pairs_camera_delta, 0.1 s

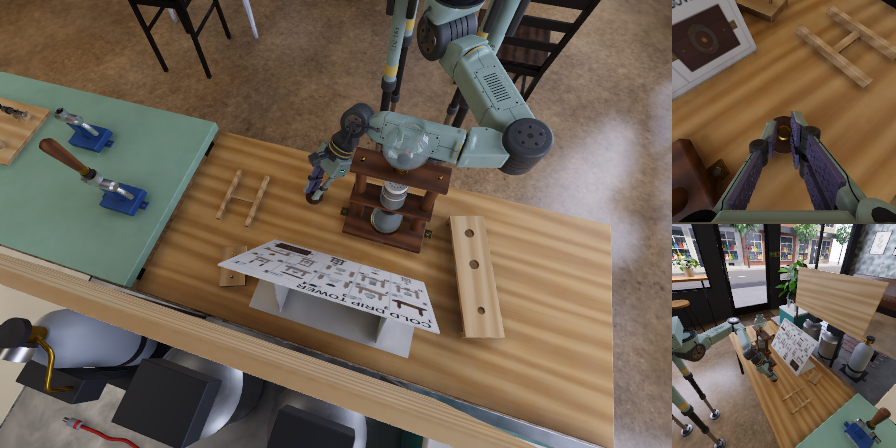R -62 -94 913, -46 62 64, -55 -76 34, 16. Base. Camera 843, -3 -39 -92

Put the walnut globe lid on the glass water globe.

position x=-1 y=-6 z=-14 grip=-8 | base forward=+0 left=+0 turn_left=+0.0
